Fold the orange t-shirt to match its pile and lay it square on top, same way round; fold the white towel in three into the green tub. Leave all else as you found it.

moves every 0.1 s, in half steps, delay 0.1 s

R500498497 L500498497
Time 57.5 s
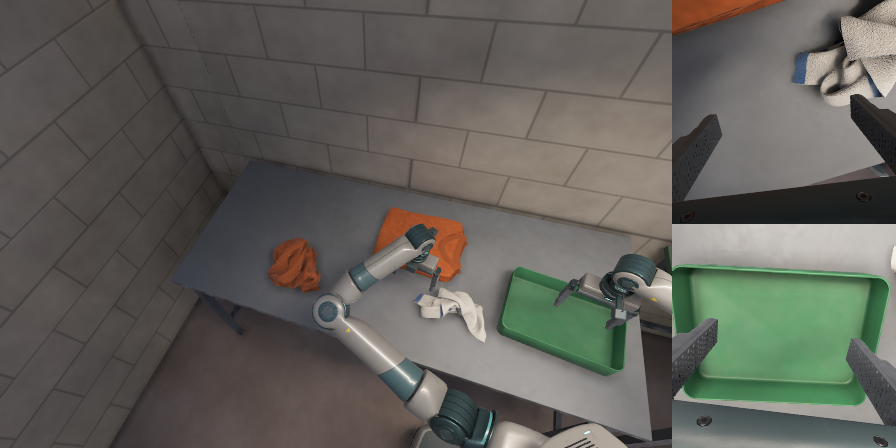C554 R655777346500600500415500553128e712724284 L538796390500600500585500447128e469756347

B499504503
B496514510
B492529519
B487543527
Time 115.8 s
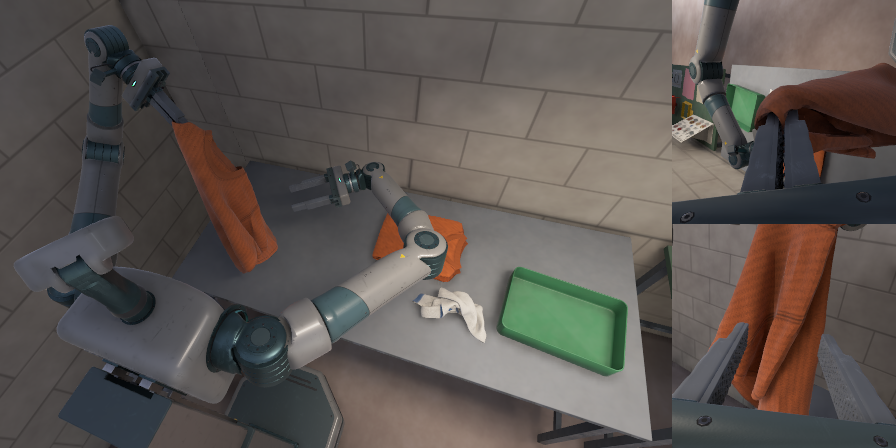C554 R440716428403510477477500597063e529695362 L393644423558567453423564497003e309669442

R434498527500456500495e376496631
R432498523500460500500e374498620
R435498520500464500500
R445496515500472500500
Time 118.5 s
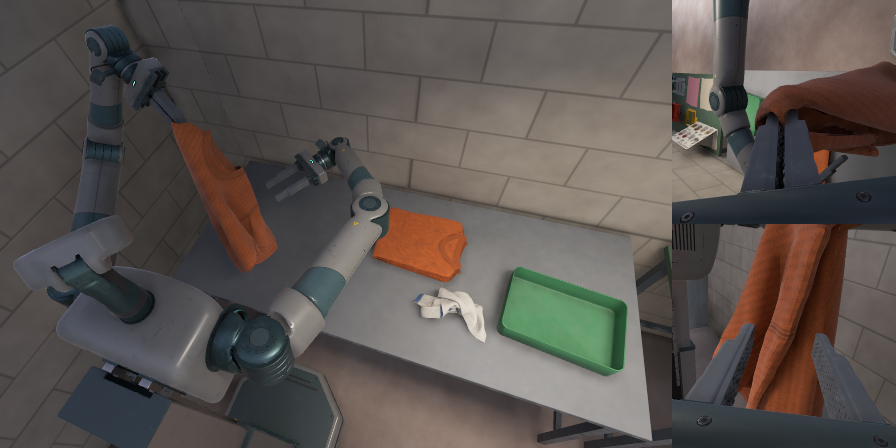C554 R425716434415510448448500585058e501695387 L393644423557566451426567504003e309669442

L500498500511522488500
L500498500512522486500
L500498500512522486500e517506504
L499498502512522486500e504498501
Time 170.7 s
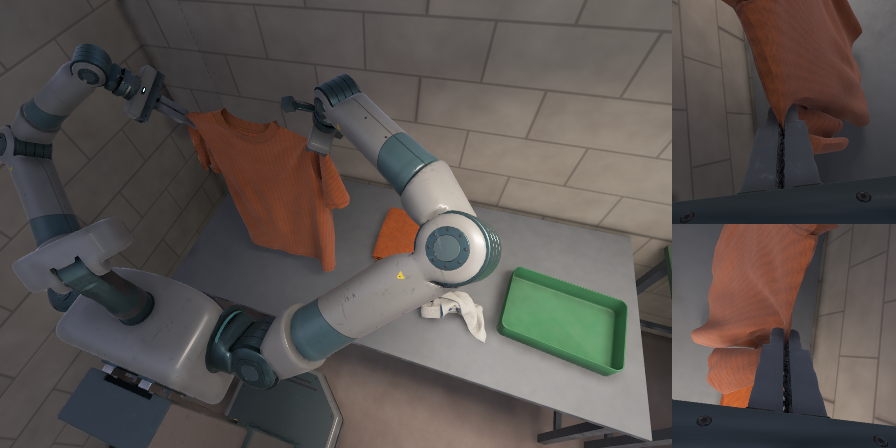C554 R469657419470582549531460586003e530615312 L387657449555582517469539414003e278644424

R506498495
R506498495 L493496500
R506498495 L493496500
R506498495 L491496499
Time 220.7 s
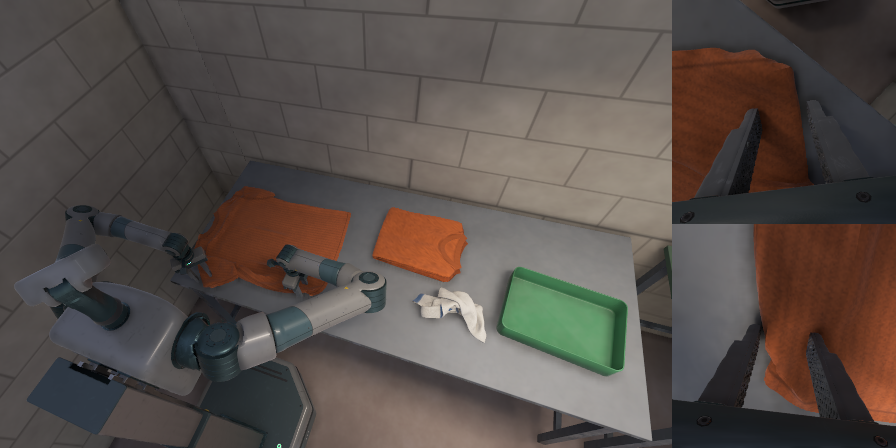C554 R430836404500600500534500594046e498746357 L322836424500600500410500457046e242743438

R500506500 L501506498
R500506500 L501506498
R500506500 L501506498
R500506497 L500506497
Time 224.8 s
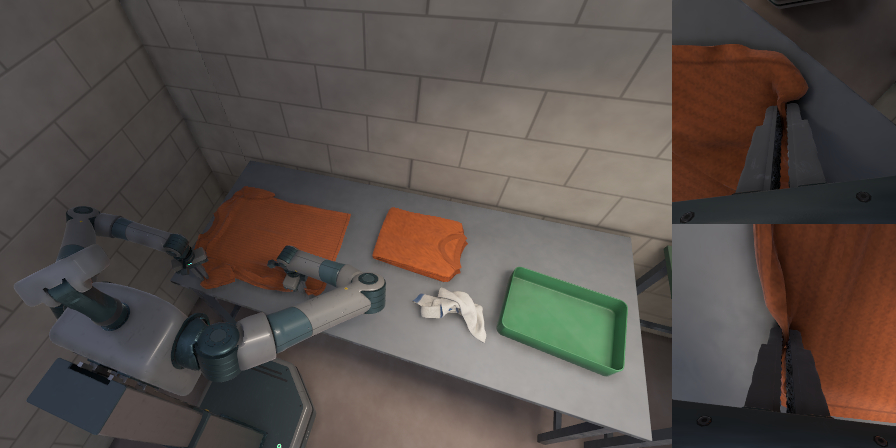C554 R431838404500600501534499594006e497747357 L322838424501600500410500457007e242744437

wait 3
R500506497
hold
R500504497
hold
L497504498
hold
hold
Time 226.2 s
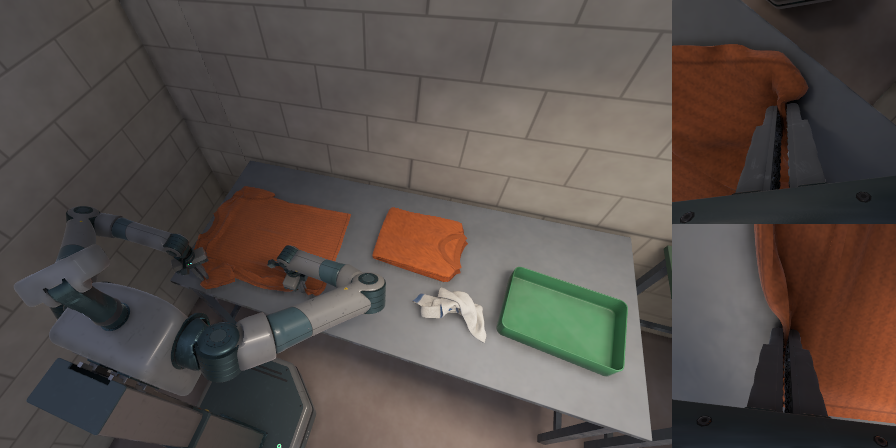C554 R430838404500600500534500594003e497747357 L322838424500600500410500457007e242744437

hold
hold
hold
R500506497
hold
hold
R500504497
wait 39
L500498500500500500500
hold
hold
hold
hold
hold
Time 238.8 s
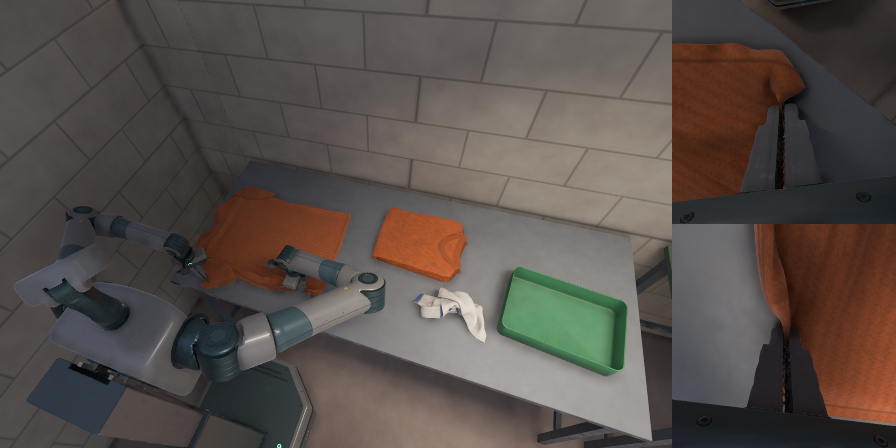C554 R430838404500600500534500594003e497747357 L322837424501600499410500457003e242743437

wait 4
R500498497 L498494499502496501500
R501490498 L496484499502494501500
R502476504 L495464504502488501500
R504460508 L496446509502484501500
R505448513 L497430515502478501500
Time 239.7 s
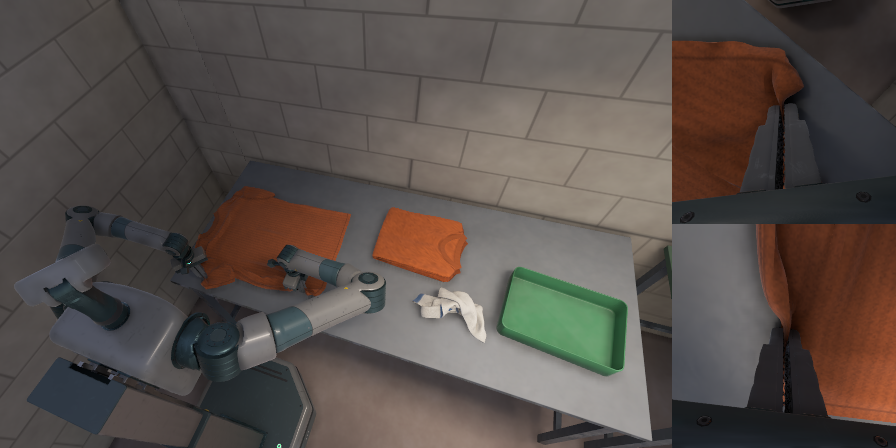C554 R431836405500600500534500594003e498746357 L321834425500600500412500453003e241742437

R506442516 L498422520502474501500
R507444517 L500422524502470501500
R509448521500498500500 L501428530500468500500
R510452524 L505434535500468500500
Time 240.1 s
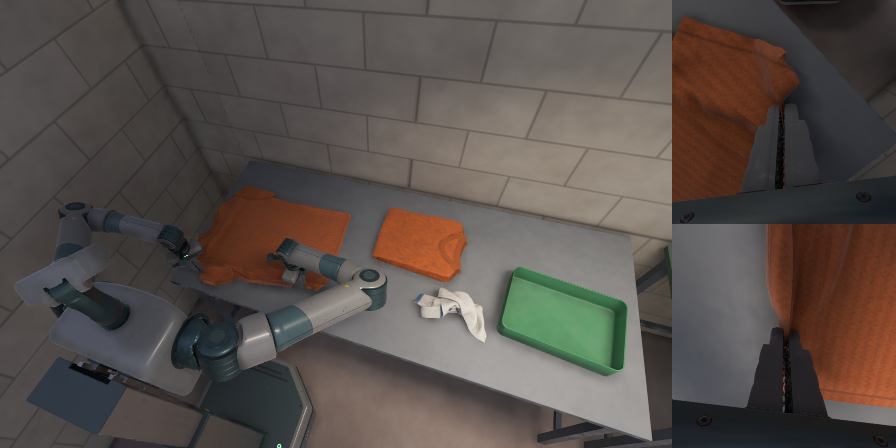C554 R432827408500600500534500594003e498742358 L321822429500600501419500441003e240736438

R509454529 L506440541500468500500
R511456530 L508442545500466500500
R511458530 L507446549500466500500
R511460532 L509450553500466500500
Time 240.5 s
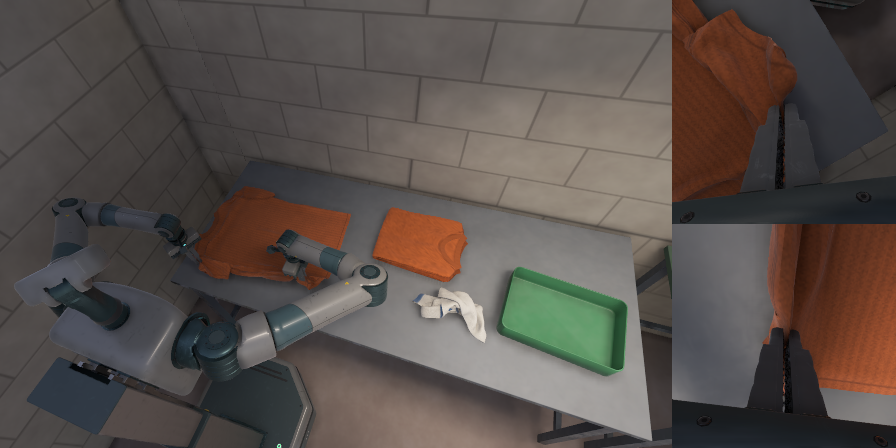C554 R434821412500600500533500594003e499738360 L322814435500600500431500428003e239731439

R511464532 L511454554500466500500
R511468530 L513458555502466501500
R512472528 L513464555502466501500e515478513
R510478524 L513472555502466501500e520482514
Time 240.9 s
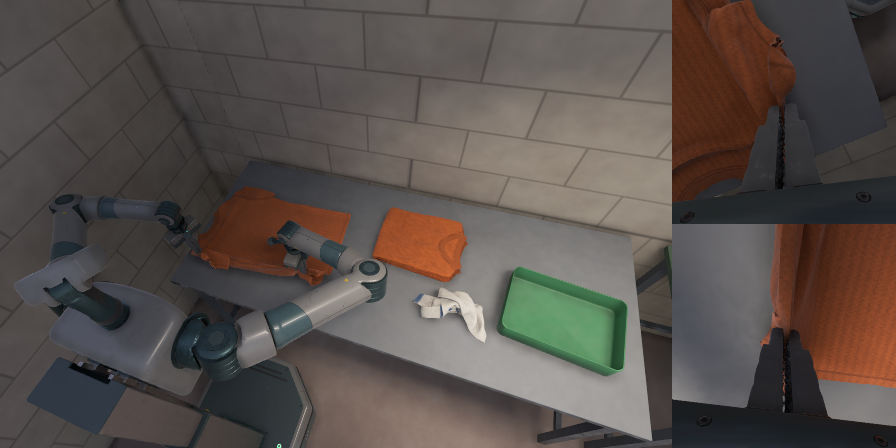C554 R435816417500600499533501594003e498735362 L324808443499600500443500418003e240728440

R509484521 L514480556501466498500e516484511
R506490516 L514488554501466498500e519494511
R505496513 L514494554501466498500
R504500512 L515500552503468500500
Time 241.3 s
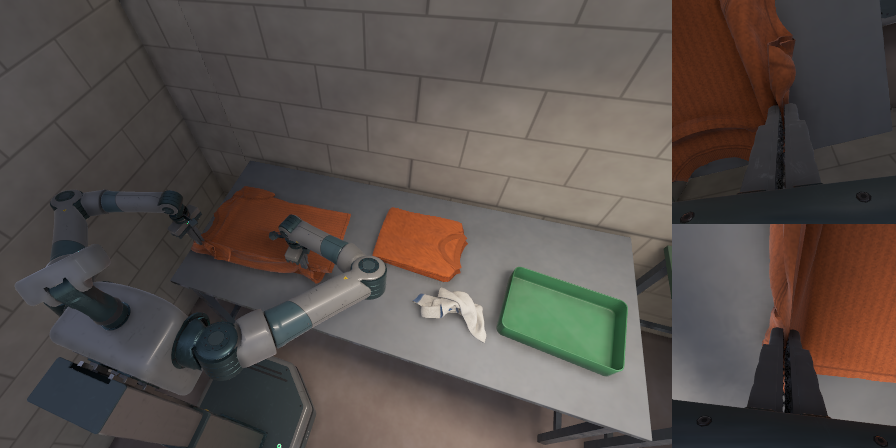C554 R436814420500600499533501594003e498734363 L326805453500600500460500408003e243726442

R503502510 L515504552502468501500
R503504510 L515506552502466501500
R503506507 L514508554500466500500
R503508507e495500507 L516510553501466498500
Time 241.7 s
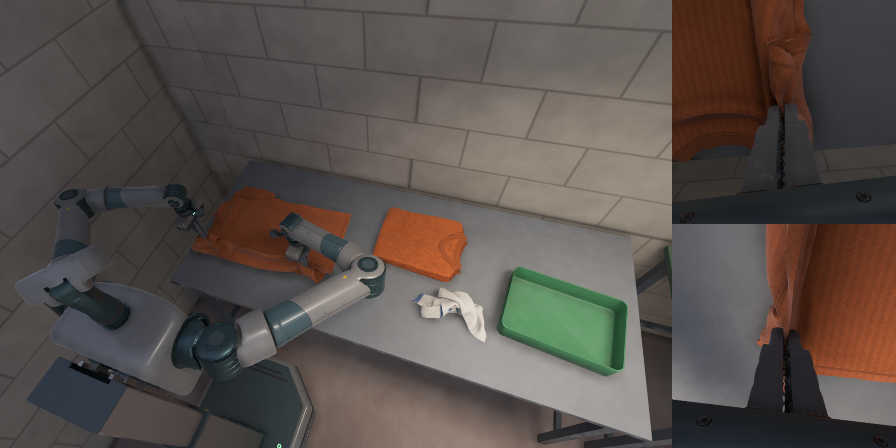C554 R437815422500600500533501594003e497734364 L328806461499600500477500403003e246727443

R504508505e495500507 L516512553501466498500
R502510504e497500505 L515516552503466500500
R502512501 L516518550503466500500
R500514500 L515520548503466500500
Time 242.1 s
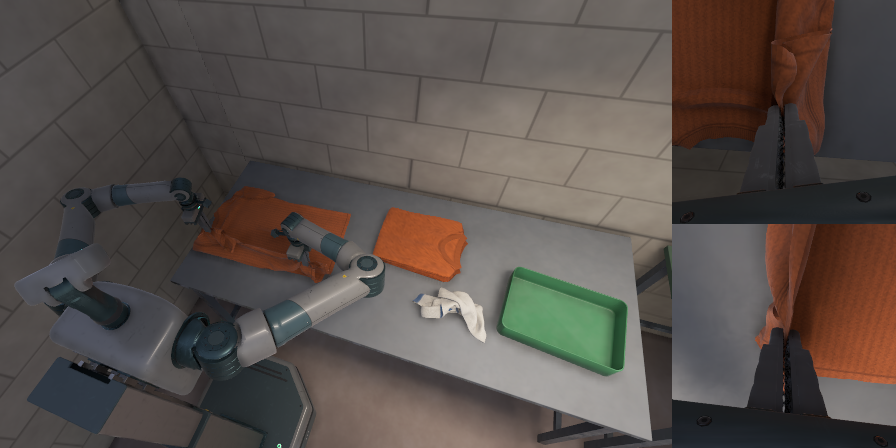C554 R437816423500600500533500594003e497734364 L331808468499600500492500400003e250728445

R500518500 L515524548500466500500
R500524500 L515534545500468500500
R501532498 L515542542500468500500
R500538497 L512548538503470500500
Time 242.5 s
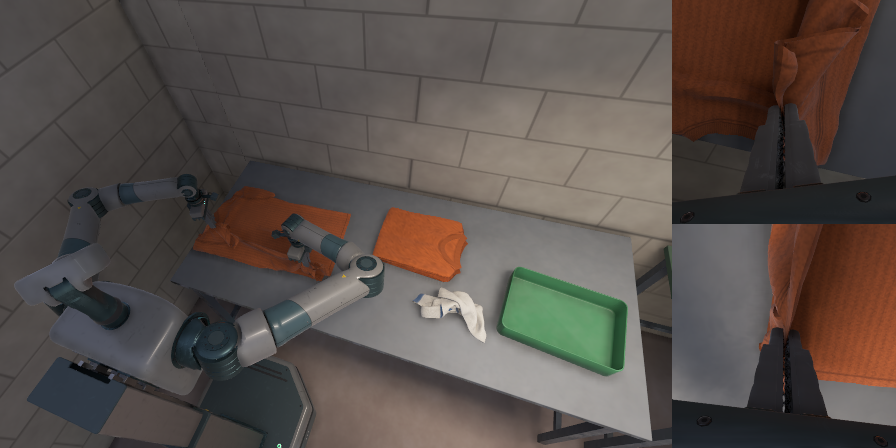C554 R437819423500600500533500594003e496736364 L333812475499600500510500400003e255731447

R500538497 L511548532503472500500
R500532497 L509540526503478500500
R500524497 L507530517501484498500
L503518510500490500500
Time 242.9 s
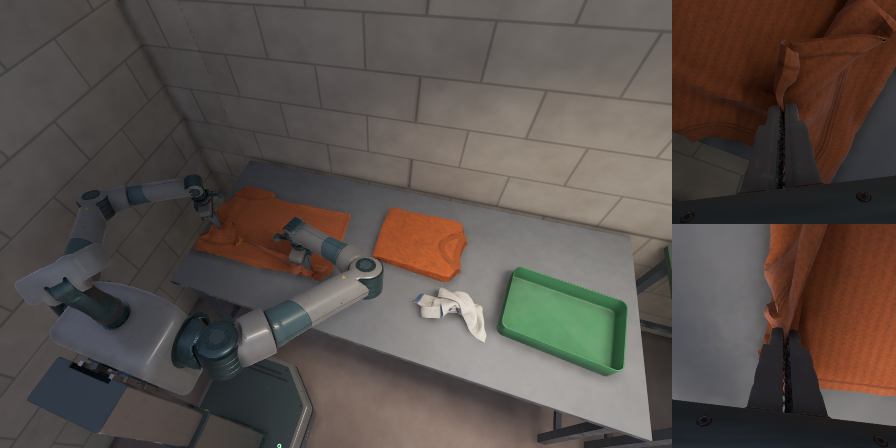C554 R437825423500600499533501594003e496739364 L335819481499600501523501403003e258735447

hold
R498502499 L500502500
hold
hold
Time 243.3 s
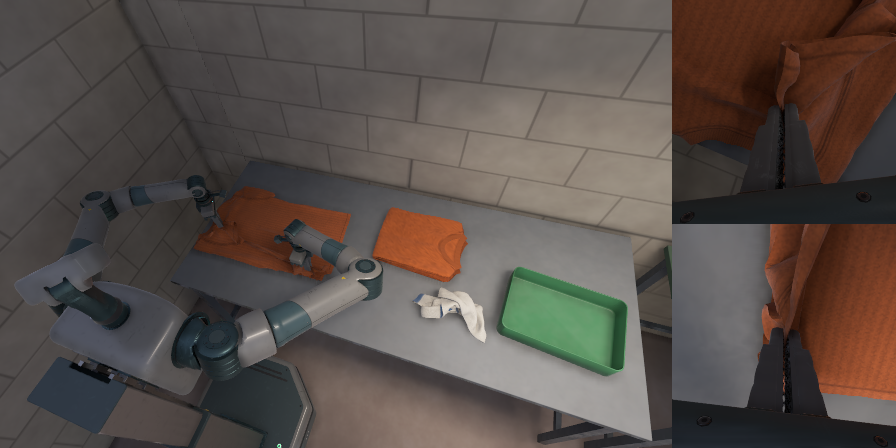C554 R437827423500600500533500594003e495740364 L335821482499600501526501404003e259736447

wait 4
R506504509 L500514503
R509512521 L503530507
R512522528502502501500 L505546511
R509528529 L506554512
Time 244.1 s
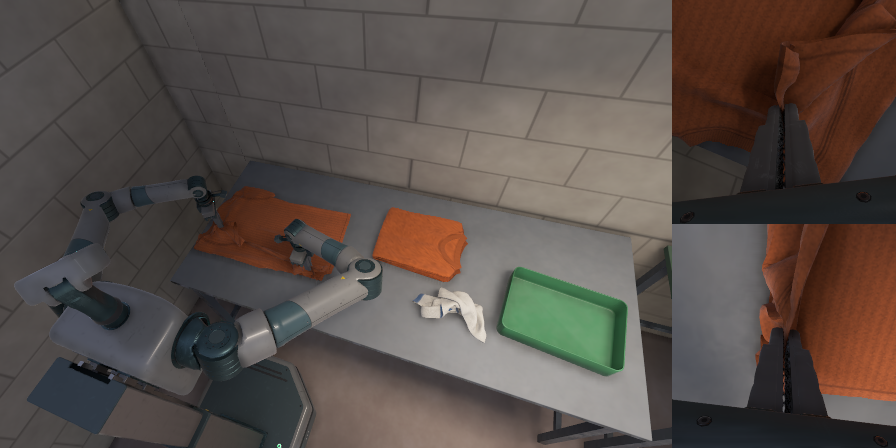C554 R438828426500600499533501594003e495740365 L335825483499600500526501404003e260738447

R508534523503502500500 L506556512501500498500
R507536517 L505552511
R505528511 L503538507
hold
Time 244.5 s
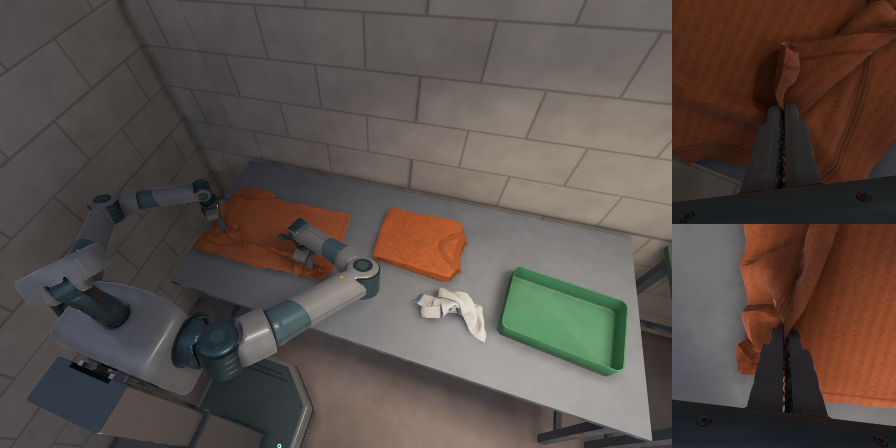C554 R440833429500600500534500594003e493743366 L336832484500600500526500404003e263742447

hold
hold
hold
R500498497
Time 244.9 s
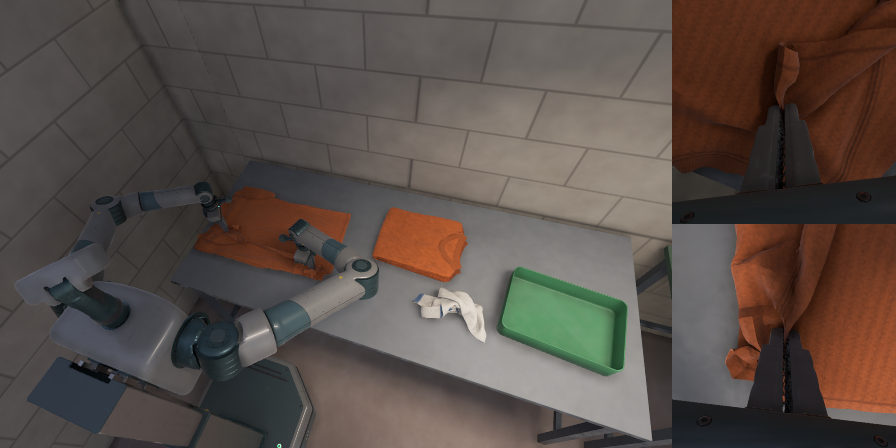C554 R440834430500600501534500594003e493744366 L336834485500600501526501404003e263743447

R500498497500500500517
hold
hold
hold
hold
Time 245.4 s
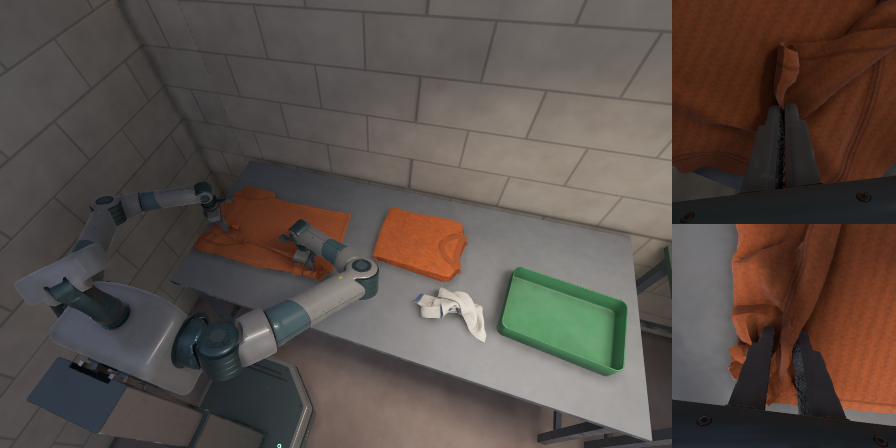C554 R440834429500600500534500594020e493744366 L336834485500600501526501404003e263743447

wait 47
R504496505e498506506 Le505510503
R508490513500500500506e498502510
R513482519e496500512
R515472520498500499513
R514460512
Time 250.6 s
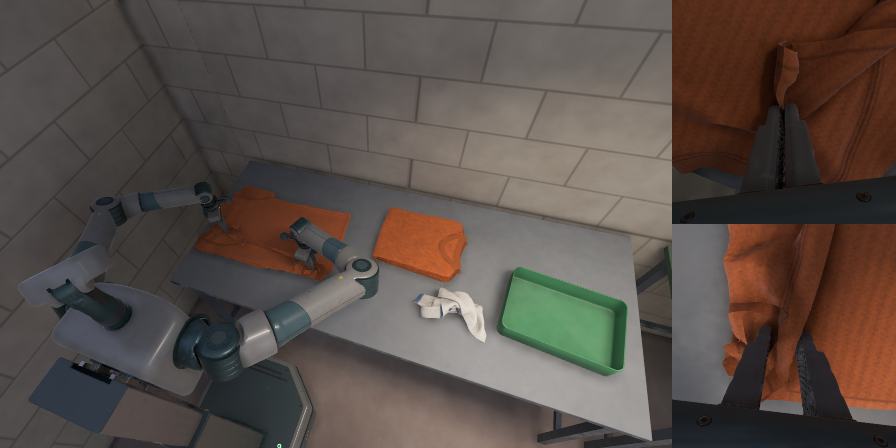C554 R442832432500600500534500594034e493743367 L336834485500600501526501404003e263744447

R513450502500500500508
R510440492
R507434483500500500509
R502428472
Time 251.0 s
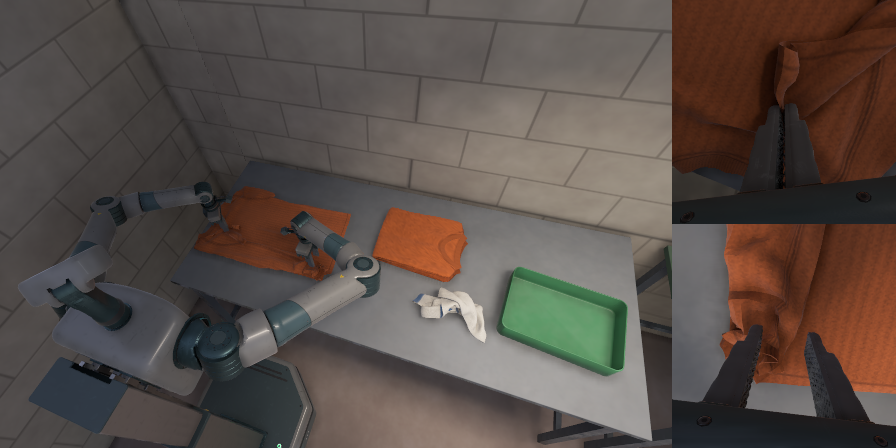C554 R443825432500600500534500594051e495739366 L336834485500600501526501404003e263744447

R498422464500500500506
R494420457
R490426451500500500503
R489436453
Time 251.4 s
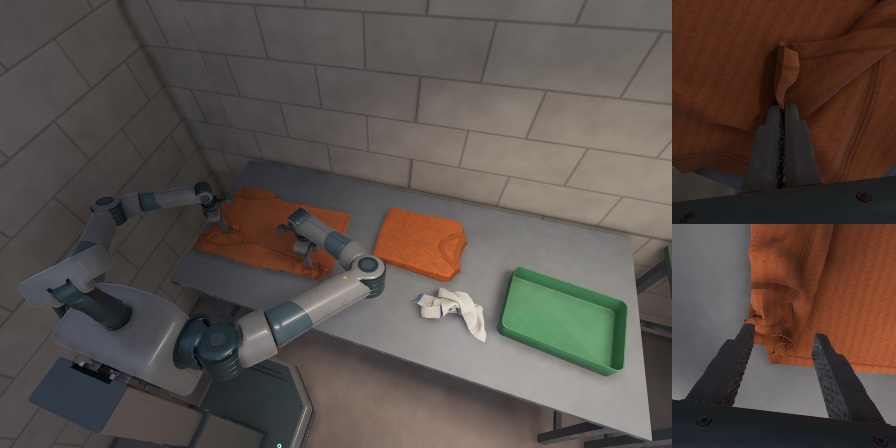C554 R442812426500600501534499594060e498734363 L336834485500600501526501404003e263744447

R489452460
R494468474
hold
hold
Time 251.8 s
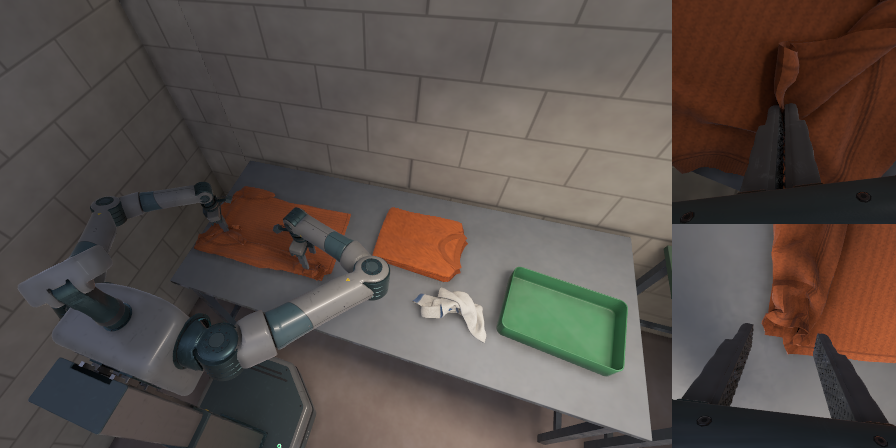C554 R441807422500600500534499594060e500731360 L336834485500600501526501404003e263744447

hold
hold
R502504501500500500497
R505514506500500500493
R511526512
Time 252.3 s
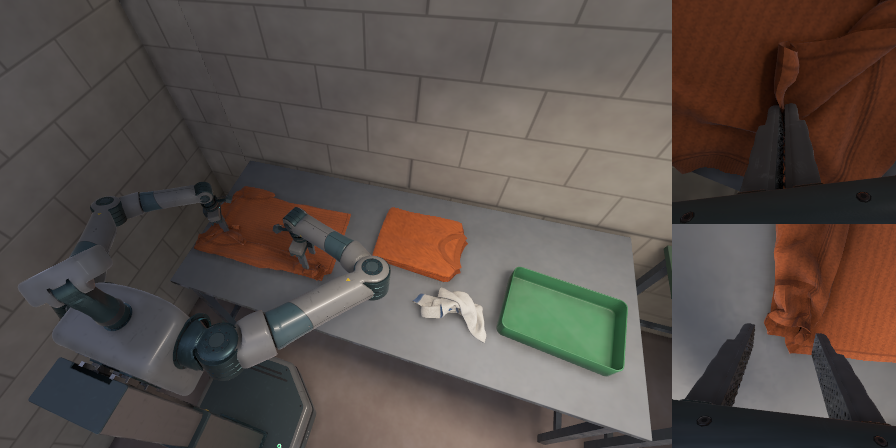C554 R442808422500600500534500594053e500731360 L336834485500600501526501404003e263744447

R516540519500498500494
R520552524e490520510
R520562527500498500494
R520568524
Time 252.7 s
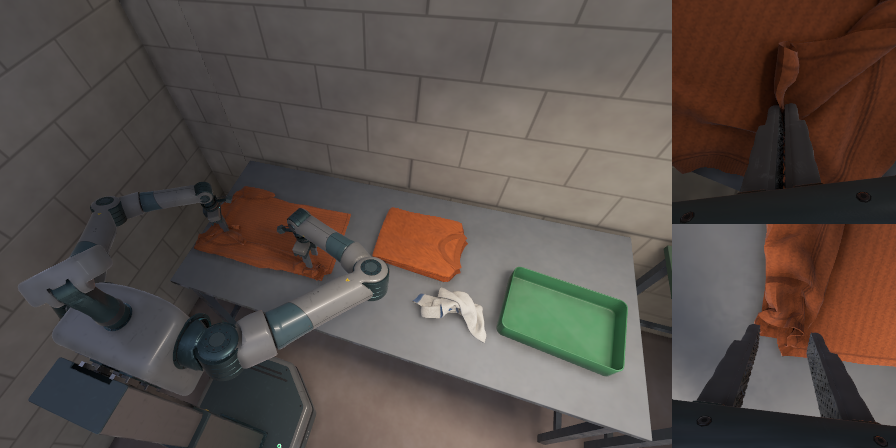C554 R444815425500600500533500594041e499734361 L336834485500600501526501404003e263744447

R518572520500500500497
R512574514
R507574507
R503572502
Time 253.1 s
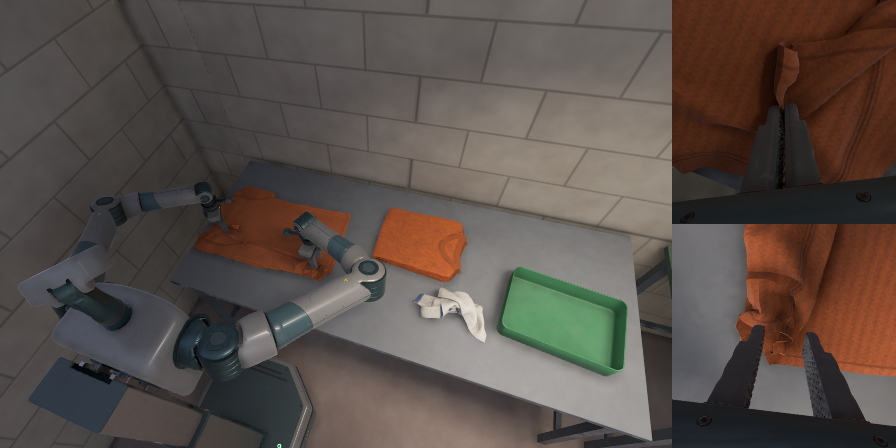C554 R447826428500600499533501594038e497740362 L336834485500600501526501404003e263744447

R500564500
R501552498
R500538497
R500522497
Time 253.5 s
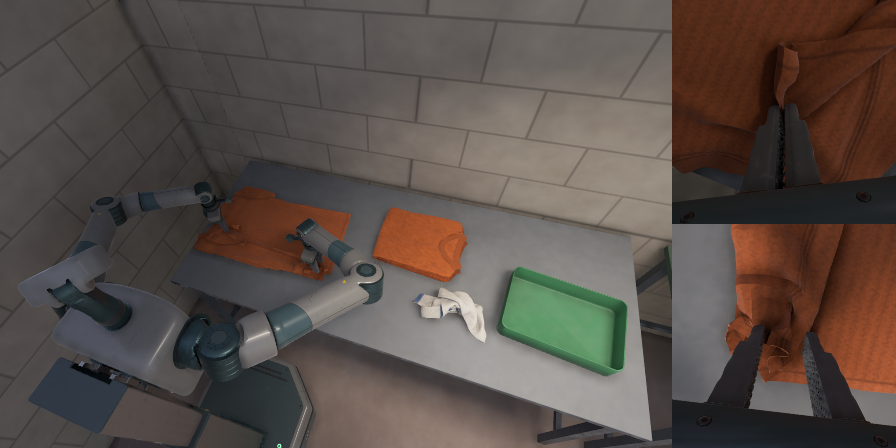C554 R447836428500600499533501594038e496744363 L336834485500600501526501404003e263744447

R498510499
hold
hold
hold
hold
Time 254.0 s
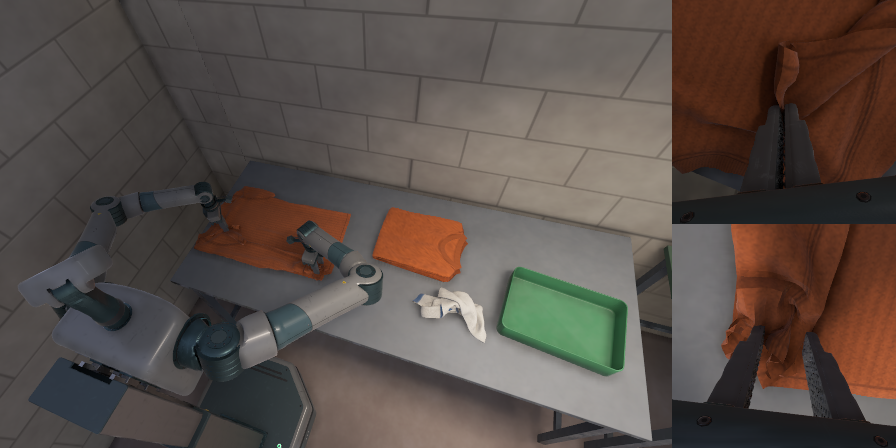C554 R447837428500600499533500594038e495745363 L336834485500600501526501404003e263744447

R498498499500500500490
R498498499500500500490
R500498497500500500490
R501498498500500500490
R501500498500500500490
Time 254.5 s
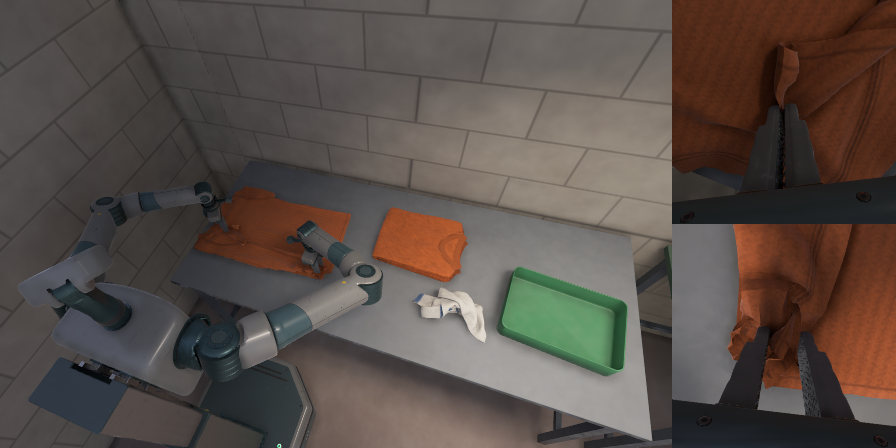C554 R447836428500600499533501594019e495745363 L336834485500600501526501404003e263744447

R501500498500500500491
R498500499500500500493
R498498499500500500495
hold
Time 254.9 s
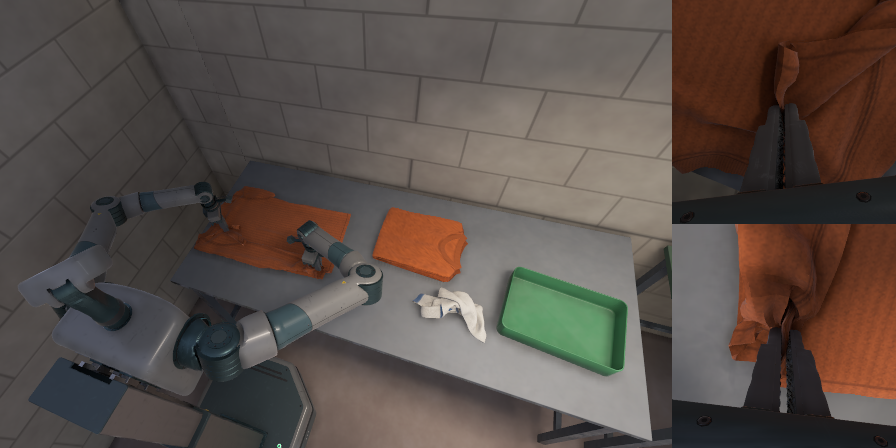C554 R447837428500600499533501594004e495745363 L336834485500600501526501404003e263744447

hold
hold
hold
R500498497502500501490
hold
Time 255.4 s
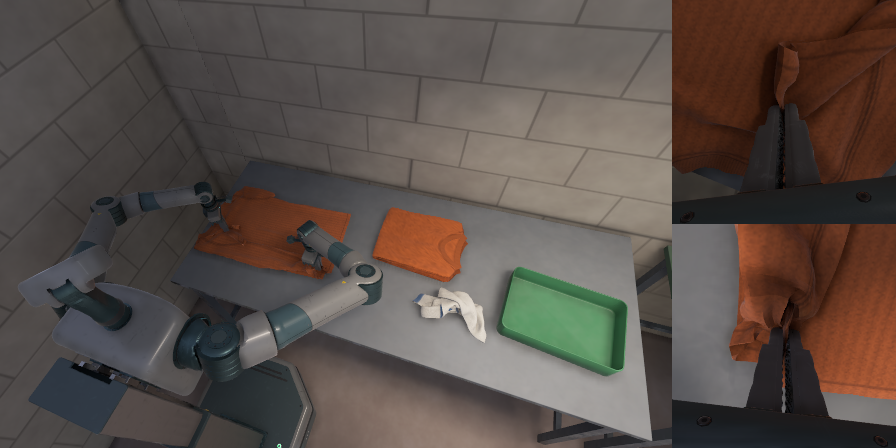C554 R447837429500600499533501594004e495745363 L336834485500600501526501404003e263744447

hold
hold
R502492497
R503482495
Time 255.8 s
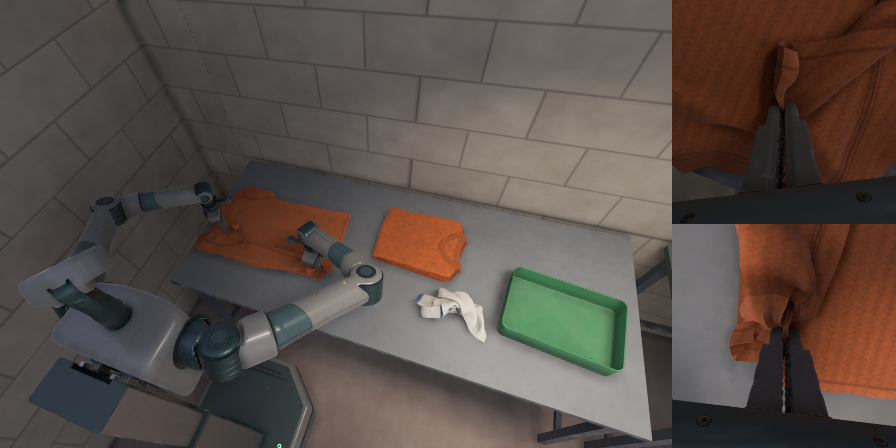C554 R447836428499600500533501594004e496745362 L336834485500600501526501404003e263744447

R504466491
R506454485
R506444477501500498500
R506442470
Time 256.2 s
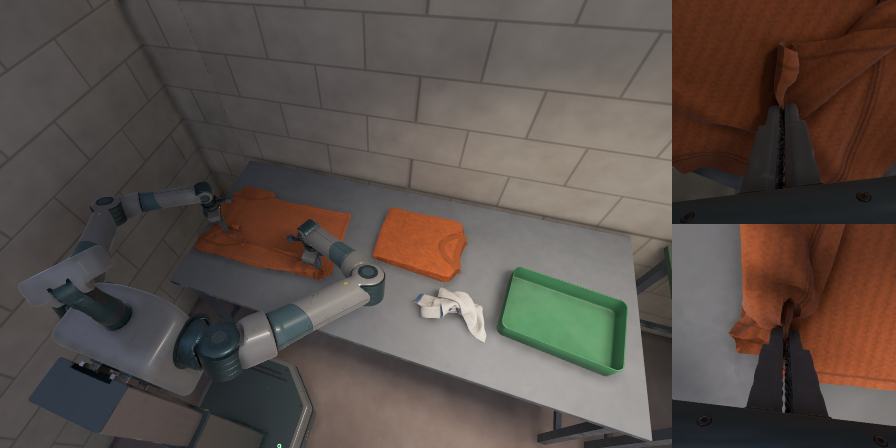C554 R448831427499600500533500594004e498742360 L336834485500600501526501404003e263744447

R505448462
R503456453
R503464443e522474469
R501472432e522482462
